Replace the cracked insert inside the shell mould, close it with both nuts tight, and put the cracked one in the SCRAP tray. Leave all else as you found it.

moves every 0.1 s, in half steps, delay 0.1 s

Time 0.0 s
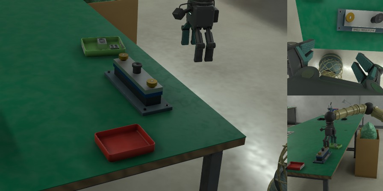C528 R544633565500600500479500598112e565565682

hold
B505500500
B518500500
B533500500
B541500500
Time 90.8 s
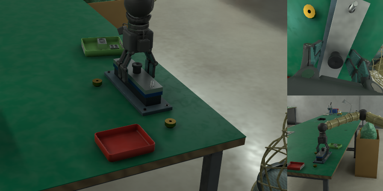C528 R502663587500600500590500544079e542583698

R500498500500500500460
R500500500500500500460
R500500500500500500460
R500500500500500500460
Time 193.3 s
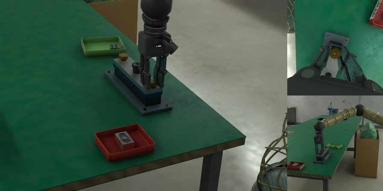C528 R514656564500600500409500459029e544570677

hold
hold
hold
R498500500500492500500
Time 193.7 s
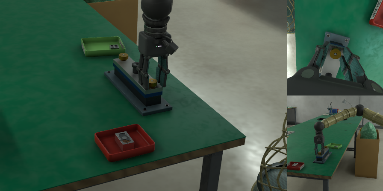C528 R514656564500600500409500459043e544570677

R500500500500466500500e494516504
R500500500500436500500
R500500502500414500500
R500498500500402500500
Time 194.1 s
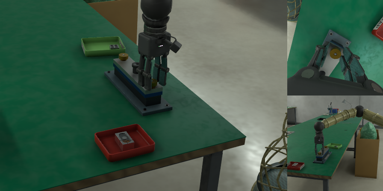C528 R514656565500600500427500431043e543573678

R502500500500396500500
R500498498500396500500
R500500498500396500500e491532507
R500500500500396500500
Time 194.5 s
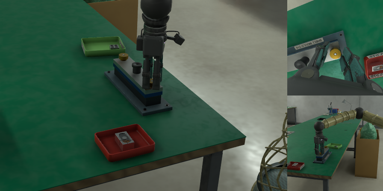C528 R514656564500600500506500400043e541579680

R500500500500394500500
R500500500500394500500
R500498500500396500500
R502500500500396500500
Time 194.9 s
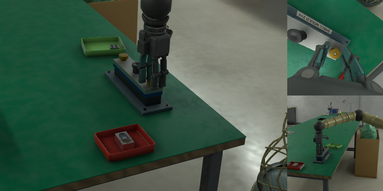C528 R514656564500600500569500428043e540583680

R502500500500396500500e494526502
R500500498500396500500
R500500500500396500500
R502500500500398500500
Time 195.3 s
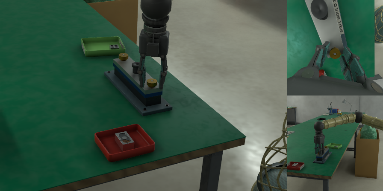C528 R514656564500600500600500508043e539588681

R500498500500400500500
R500500498500400500500
R500500498500400500500e496522498
R502500500500400500500
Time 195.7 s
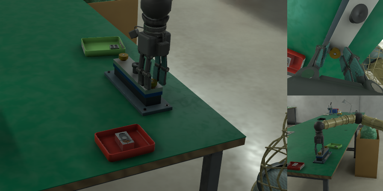C528 R514656564500600500574500568043e539590681

R500500500500402500500
R500498500500400500500
R502500500500400500500
R502500500500400500500
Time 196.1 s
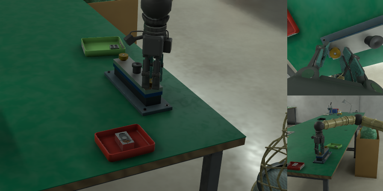C528 R514655564500600500507500600043e538594681

R500500500500400500500e498516498
R500500500500406500500
R500500500500418500500
R500498500500442500500
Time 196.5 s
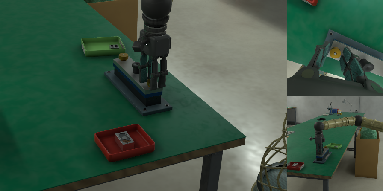C528 R514656564500600500440500580043e538597682

R500498498500472500500
R500500498
hold
R502500500500500500460
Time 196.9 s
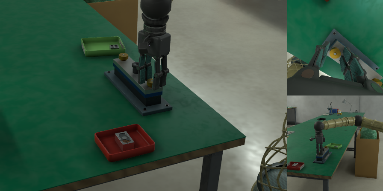C528 R514656564500600500425500567043e538597682

R502500500500500500460
R500500500500500500463
hold
R502500500500514500500
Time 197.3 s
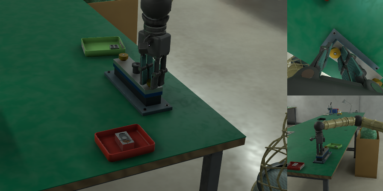C528 R514656564500600500425500566028e538597682

R502500500500538500500
R502500500500564500500e500498498
R502500500500586500500
R502500500500600500500
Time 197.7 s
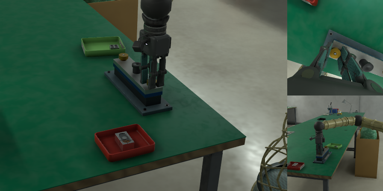C528 R514656564500600500461500592028e538596682

R502500500502602500500
R500500500502604500500e502490500
R500500500500604500500
R500500500500604500500
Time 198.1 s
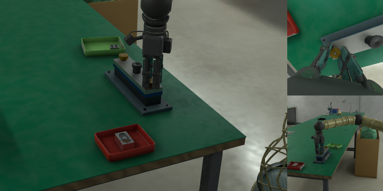C528 R514656564500600500528500596028e538594682

R500500500500602500500
R502500500500604500500e502488500
R502500500500604500500
R502500500500604498500
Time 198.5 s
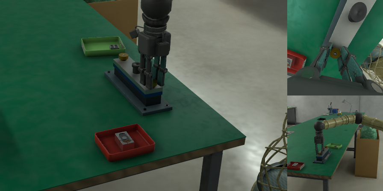C528 R514656564500600500592500540028e539590681

R502500502500602498500
R502500502500602500500e502488500
R502500502502604500500
R502500502502602498500
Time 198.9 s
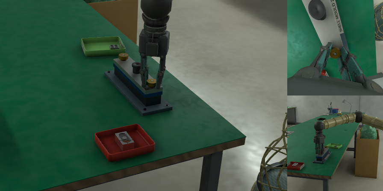C528 R514656564500600499596500474028e539587681

R502500500500602498500
R502500502500602500500
R502500502500602500500e504484498
R502500502500604498500
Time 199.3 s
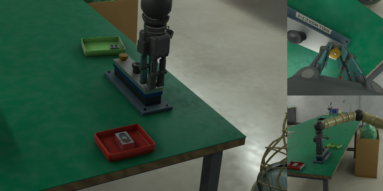C528 R514656564499600499551500414028e540583680

R502500502500604498500
R502500502500604500500
R502500502500604500500
R502500500500602500500e506480494
